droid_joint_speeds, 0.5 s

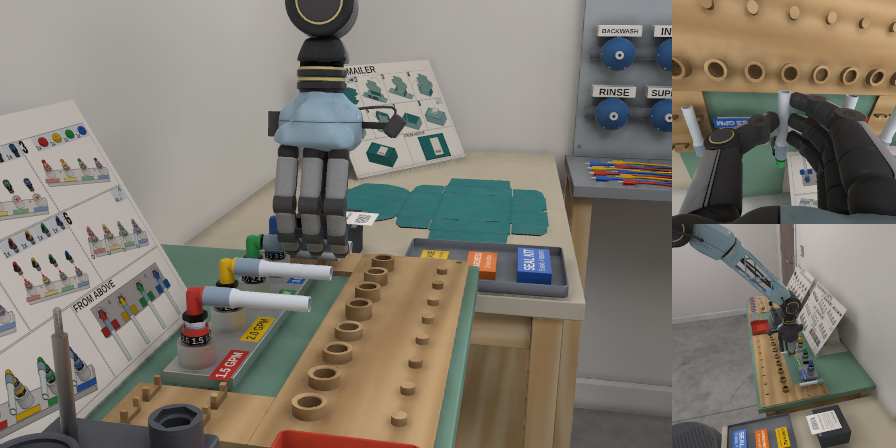R joints 36 48 20 96 -11 40 -83, 727 -228 94, 4 13 -99, 35 93 13, 8, tips 0 -17 175, 30 14 178, 0 14 178, -30 14 178. Torso joints 602. Camera 845 692 375, -14 -95 -28, -99 15 0

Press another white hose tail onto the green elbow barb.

[0.00, -0.01, 0.00, 0.02, 0.00, -0.01, 0.00, 1.00, 0.000, 0.000, 0.000, 0.000, 0.000, 0.000, 0.000, 0.000, 0.000, 0.000, 0.000, 0.000, 0.000]
